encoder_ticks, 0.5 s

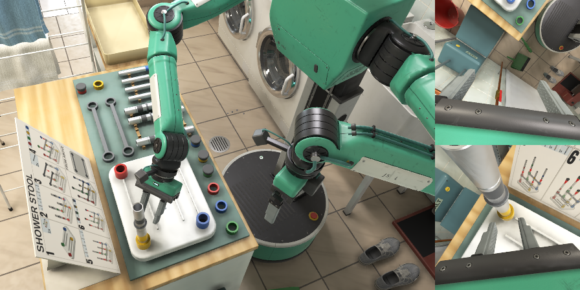R joints 80 2 -105 66 -122 47 -127, 733 128 969, 50 27 -82, 48 -88 0, 37. L joints 101 67 -87 110 99 -100 -31, 524 373 1231, 0 -1 -100, -96 -26 1, 110. Torso joints 777. Base. Camera 921 592 1906, -40 -48 -78, -82 56 8
2953,2070,854,2797,659,2577,599,37,3199,2805,1053,3295,3172,908,1698,110,777,0,0,2048

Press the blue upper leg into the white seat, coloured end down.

2989,2193,851,3001,790,2765,668,37,3198,2806,1053,3295,3172,908,1698,110,777,0,0,2048
